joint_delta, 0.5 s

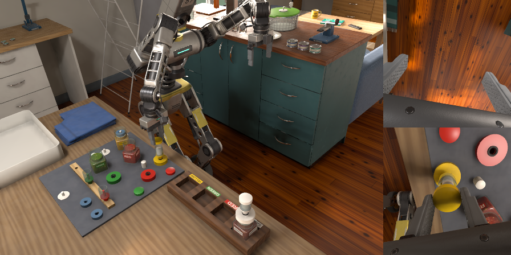R joints 135 -7 140 109 46 46 -70, 384 -386 127, 0 0 -100, 13 -99 0, 38. L joints 128 26 -109 77 -57 98 -133, 475 141 331, 0 0 -100, 0 100 0, 110. Torso joints 331. Base. Camera 1327 -933 894, -66 51 -56, 65 76 -8

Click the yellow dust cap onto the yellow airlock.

R489510507499508485493492 B500500500
